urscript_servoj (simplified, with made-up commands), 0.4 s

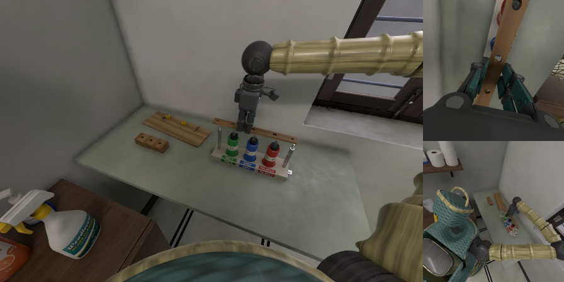R joints 135 58 57 125 -68 -83 4, 574 -256 1083, 1 0 -100, -81 58 -1, 29. Torso joints 611. Base. Head -13 44. Camera 130 -21 1464, 71 -17 -69, -23 -97 0
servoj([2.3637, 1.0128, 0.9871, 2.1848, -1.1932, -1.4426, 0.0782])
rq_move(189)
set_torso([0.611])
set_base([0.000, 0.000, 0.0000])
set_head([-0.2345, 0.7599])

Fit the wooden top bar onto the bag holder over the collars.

servoj([2.3720, 1.0377, 0.9744, 2.2047, -1.1983, -1.4553, 0.0674])
rq_move(203)
set_base([0.000, 0.000, -0.0003])
